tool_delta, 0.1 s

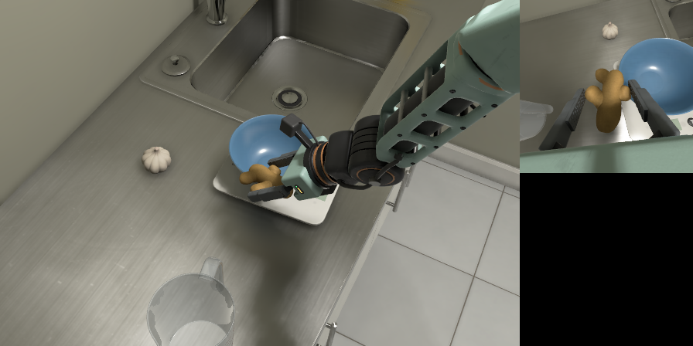R 10 746 559, -66 69 31, 44 1 90, 64. Camera 875, 0 79 61, 100 0 0

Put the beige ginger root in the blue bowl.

R523559514489494510490
